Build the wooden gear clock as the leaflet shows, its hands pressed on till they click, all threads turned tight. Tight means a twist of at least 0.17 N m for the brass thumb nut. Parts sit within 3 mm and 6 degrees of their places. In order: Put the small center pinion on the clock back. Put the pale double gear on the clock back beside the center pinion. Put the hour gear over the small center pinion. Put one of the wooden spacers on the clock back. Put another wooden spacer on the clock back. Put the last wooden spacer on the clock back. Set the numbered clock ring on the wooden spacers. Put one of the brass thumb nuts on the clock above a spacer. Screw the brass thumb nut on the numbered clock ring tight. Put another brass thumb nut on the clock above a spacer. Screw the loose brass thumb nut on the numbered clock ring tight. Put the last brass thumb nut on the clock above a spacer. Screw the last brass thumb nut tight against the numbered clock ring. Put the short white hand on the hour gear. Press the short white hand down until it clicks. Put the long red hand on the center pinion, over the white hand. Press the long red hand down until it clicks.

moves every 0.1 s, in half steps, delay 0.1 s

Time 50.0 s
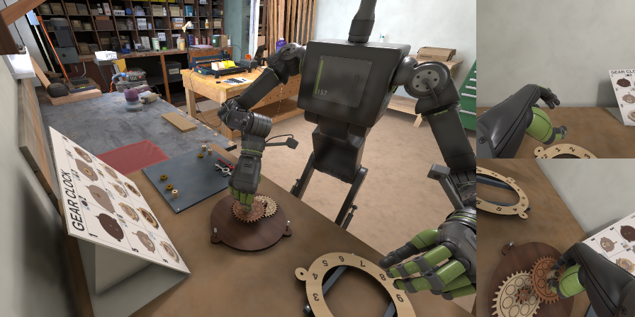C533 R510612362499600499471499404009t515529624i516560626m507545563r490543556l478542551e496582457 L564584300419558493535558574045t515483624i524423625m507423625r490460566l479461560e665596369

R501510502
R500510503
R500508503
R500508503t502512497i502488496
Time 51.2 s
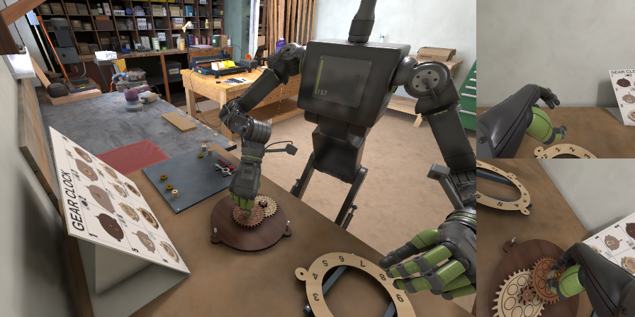C533 R510617362499600499471499404009t515528624i515560626m507544563r490542557l478542552e497584458 L564584300419558493535558574045t515483624i524423625m507423625r490460566l479461560e665596369

Rt499500500i500501500
Rt500498500i500502500
Rt500496500i499504500
Rt500491500i499512499m500500502r500500502l500500501
Rt500494500i500510499m500499505l500498504
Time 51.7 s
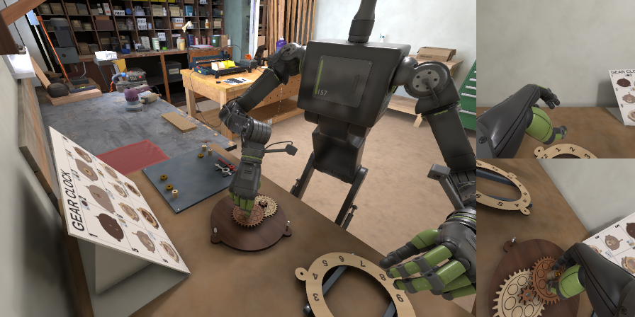C533 R510617362499600499471499404014t515525625i515564626m507545564r490542557l478542552e497584458 L564584300419558493535558574045t515483624i524423625m507423625r490460566l479461560e665596369

Rt500499500m500499504r500498506l500499503
Ri500501500m499500506r500499504l501498505
Rm499500506r500501503
Ri500499500r500500502l501499503
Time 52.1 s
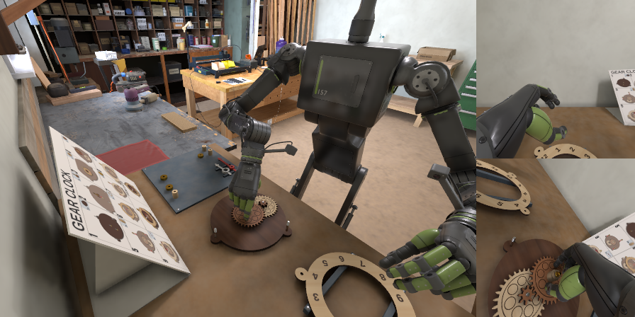C533 R510617362499600499471499404021t515522625i515572625m506544570r490541563l478539557e497584458 L564584300419558493535558574045t515483624i524423625m507423625r490460566l479461560e665596369

Rr500500502
Rm500500501l500500501
Rm500500501r500499501
R498486504r500499501
R494468505r500499501
